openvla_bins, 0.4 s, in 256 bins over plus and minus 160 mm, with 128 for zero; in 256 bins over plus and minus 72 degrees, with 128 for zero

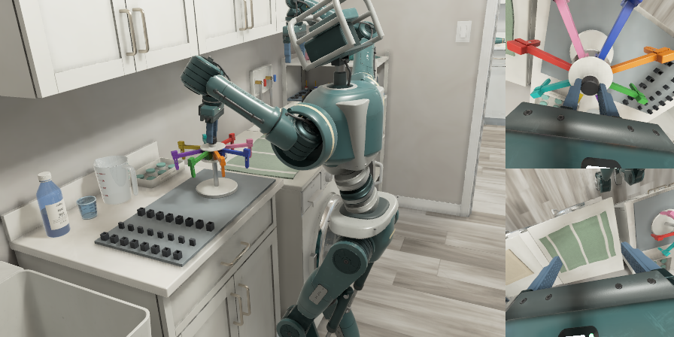R 166 -432 1742, 6 93 37, -53 35 -77, 110. L -141 -106 1544, -6 91 41, -26 38 -89, 31. Base. Camera 680, -6 -93 -37

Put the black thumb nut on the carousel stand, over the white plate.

128 128 128 128 128 128 255 128 129 128 132 196 156 0 128 128 128
